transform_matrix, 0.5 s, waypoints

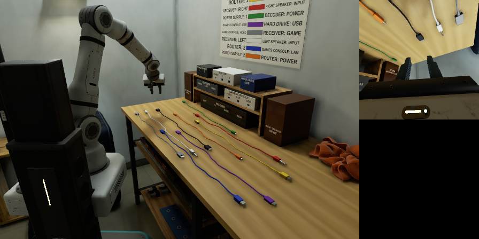R 603 -202 140, 58 2 -82, -4 100 0, 36. Base. Camera -763 -423 491, 93 6 -36, 5 -100 -3
matrix: -0.816 -0.037 0.576 0.603 -0.032 0.999 0.018 -0.202 -0.577 -0.004 -0.817 0.140; gripper: 0.036
base: 0.000 0.000 0.000

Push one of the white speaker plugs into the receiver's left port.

matrix: -0.672 -0.566 0.477 0.625 -0.465 0.824 0.324 -0.131 -0.577 -0.004 -0.817 0.071
